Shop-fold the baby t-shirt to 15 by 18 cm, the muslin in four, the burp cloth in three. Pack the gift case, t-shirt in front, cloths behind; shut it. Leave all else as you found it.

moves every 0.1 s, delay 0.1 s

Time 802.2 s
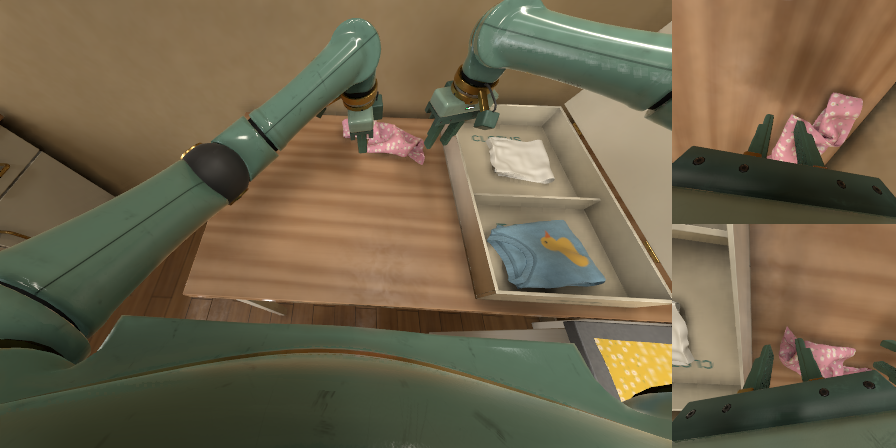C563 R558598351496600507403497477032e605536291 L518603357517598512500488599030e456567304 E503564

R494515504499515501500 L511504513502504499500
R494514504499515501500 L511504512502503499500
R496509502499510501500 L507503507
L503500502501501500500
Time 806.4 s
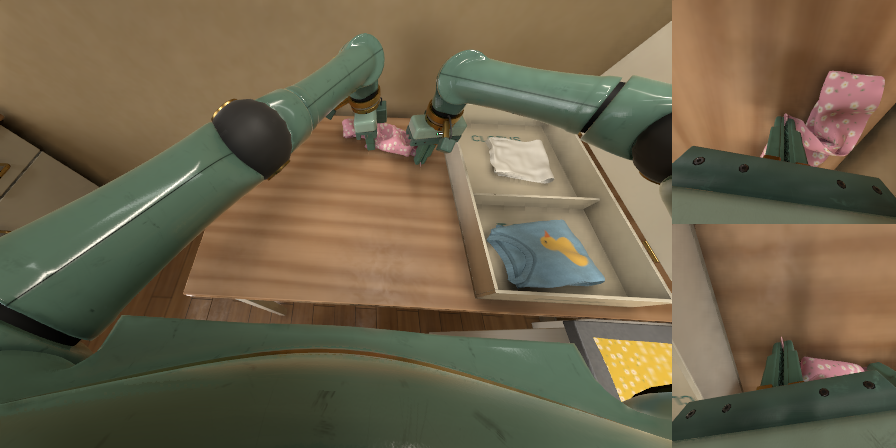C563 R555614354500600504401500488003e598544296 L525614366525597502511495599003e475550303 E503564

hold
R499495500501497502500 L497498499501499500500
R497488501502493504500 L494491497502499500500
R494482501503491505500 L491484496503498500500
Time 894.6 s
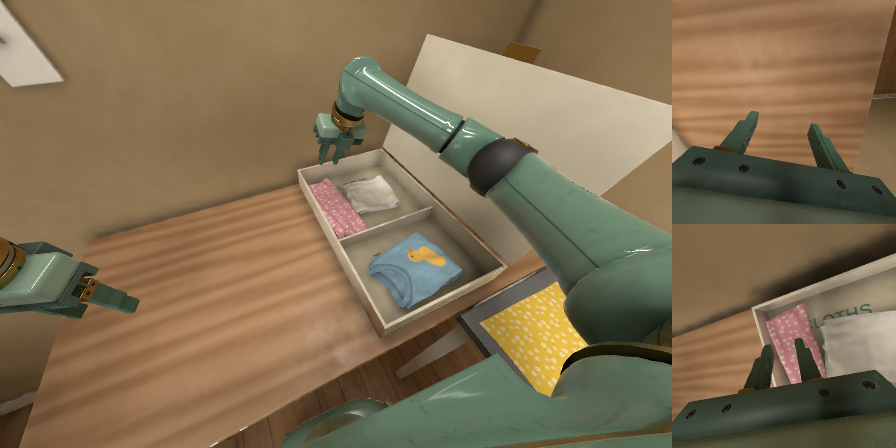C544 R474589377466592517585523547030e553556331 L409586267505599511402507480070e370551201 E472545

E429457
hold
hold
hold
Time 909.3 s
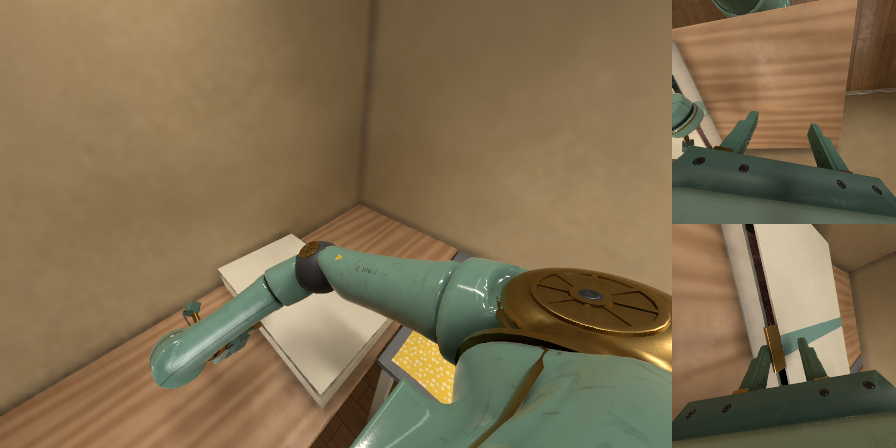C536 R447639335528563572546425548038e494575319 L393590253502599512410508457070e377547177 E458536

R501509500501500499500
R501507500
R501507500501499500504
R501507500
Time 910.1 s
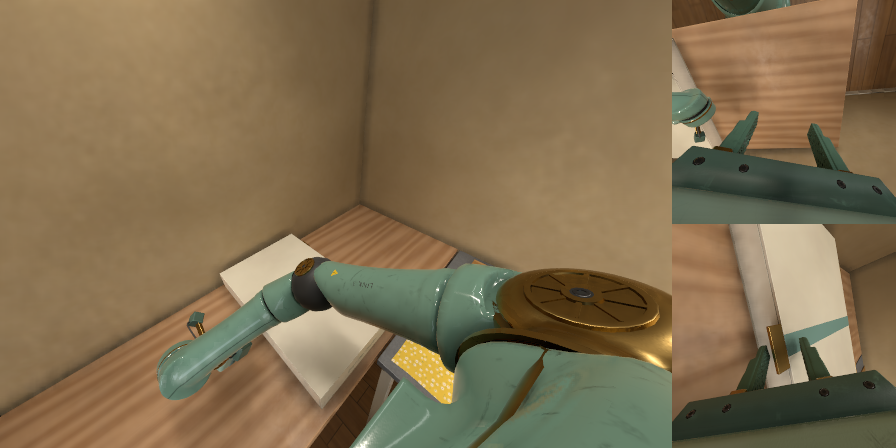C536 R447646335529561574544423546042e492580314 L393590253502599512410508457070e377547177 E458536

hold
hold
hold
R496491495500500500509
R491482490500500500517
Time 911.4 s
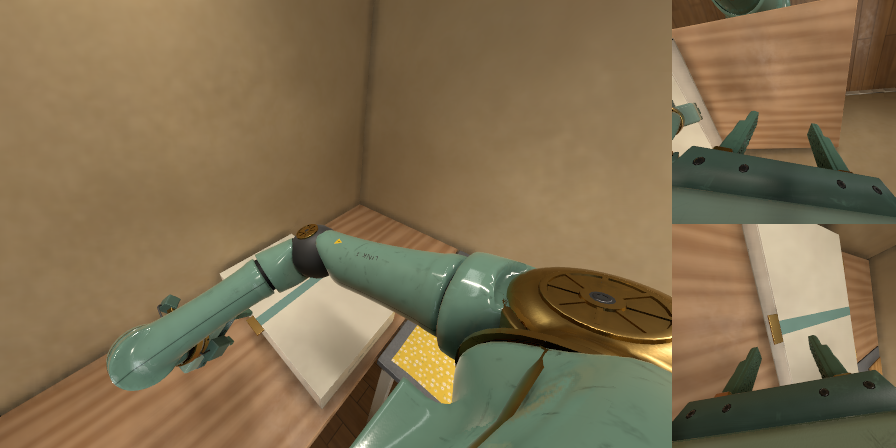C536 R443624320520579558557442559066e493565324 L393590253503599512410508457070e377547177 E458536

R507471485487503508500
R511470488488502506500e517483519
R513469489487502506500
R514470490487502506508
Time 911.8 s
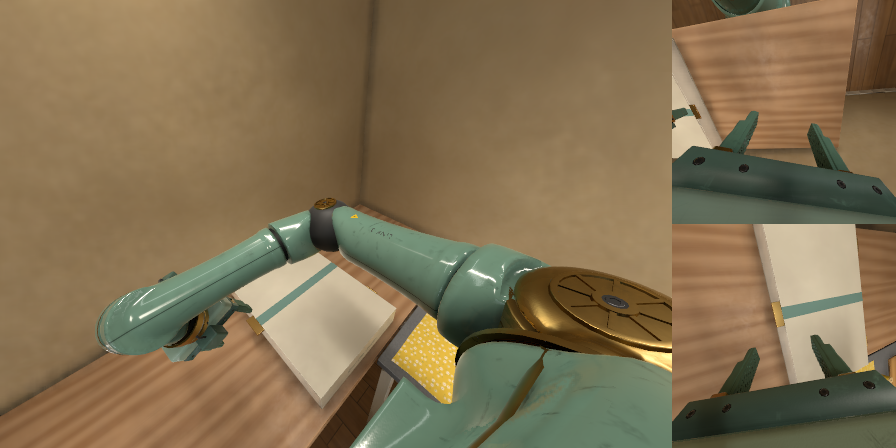C536 R446612315512590542563460566072e500557331 L393590253503599512410508457070e377546177 E458536

R514469490487502506500
R513470490488502506500
R513470490488502506500
R513472490488501506500
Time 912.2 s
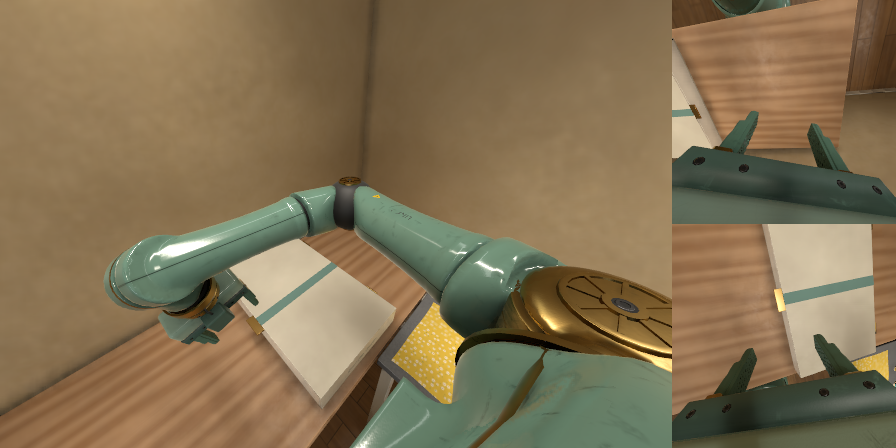C536 R451601311504596528567476570080e507552336 L393590253503599512410508457070e377546177 E458536

R509482493492501504500
R503493498
R500499500
hold
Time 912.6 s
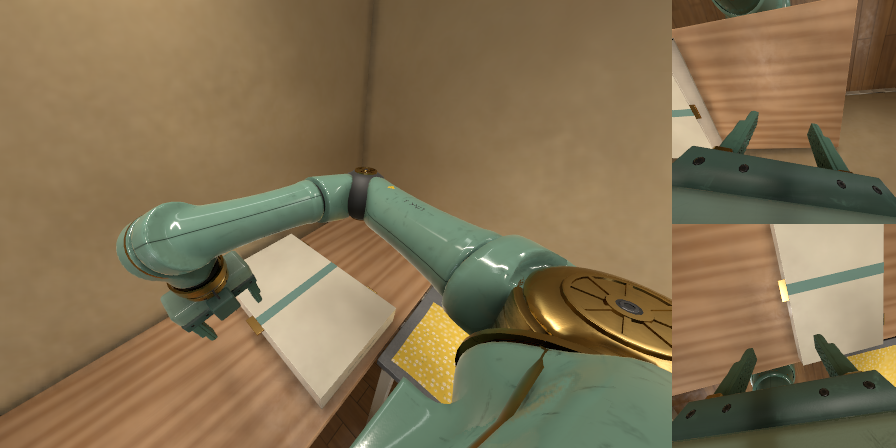C536 R454594309500598520569486571080e513549340 L393590253502599512410508457070e377546177 E458536

hold
hold
hold
R501500501
hold
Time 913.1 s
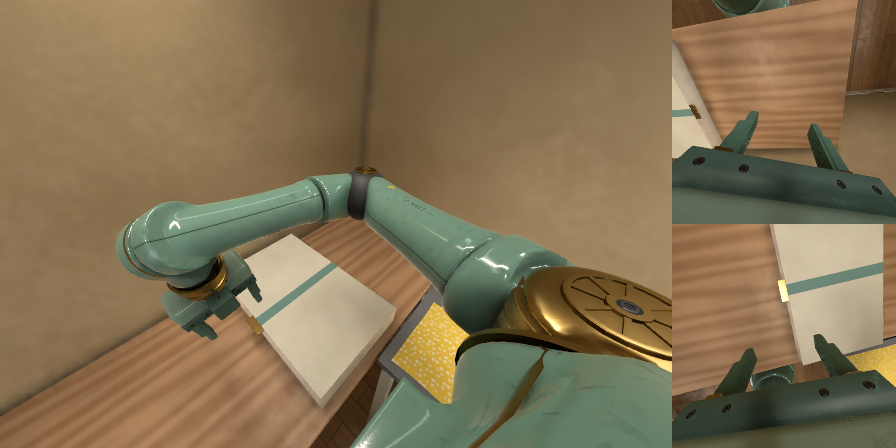C536 R454594309500598520569486571080e513549340 L393590253502599512410508457070e377546177 E458536

hold
hold
hold
hold
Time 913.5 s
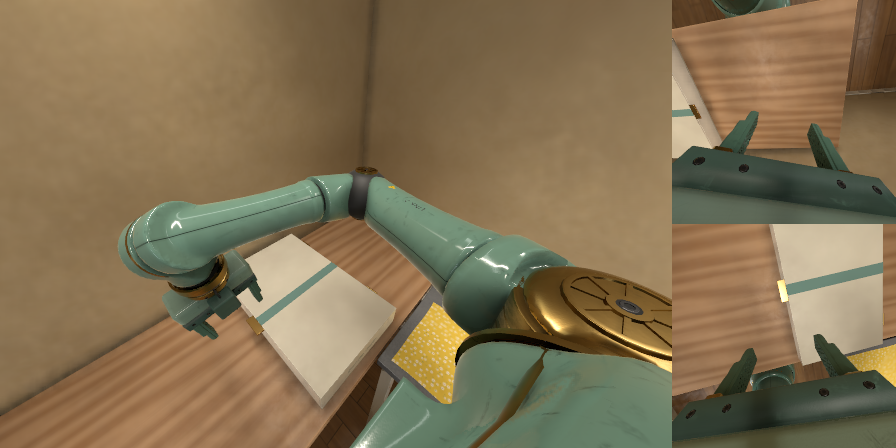C536 R454595309500598520569486571080e513549340 L393590253502599512410508457070e377546177 E458536

hold
hold
hold
hold
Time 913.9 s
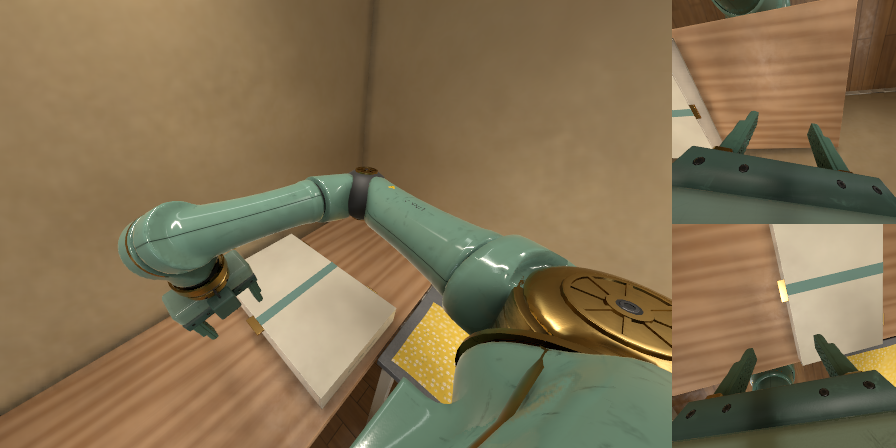C536 R454595309500598520569486571080e513549340 L393590253502599512410508457070e377546177 E458536

hold
hold
hold
hold
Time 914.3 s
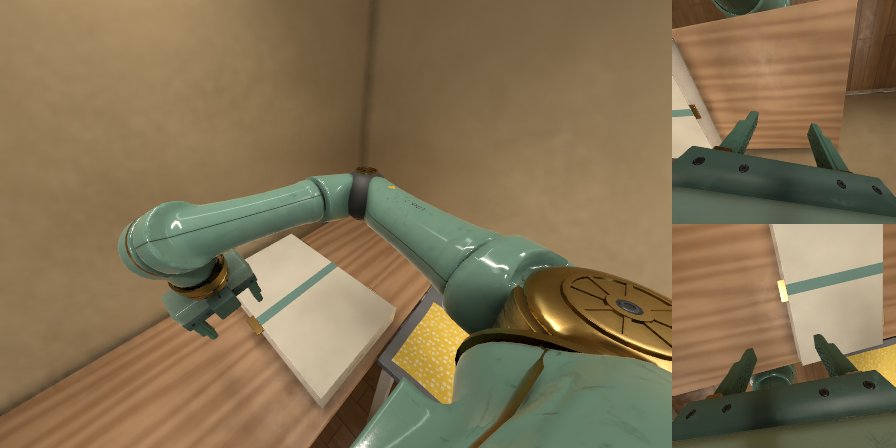C536 R454595309500598520569486571080e513549340 L393590253502599512410508457070e377546177 E458536

done
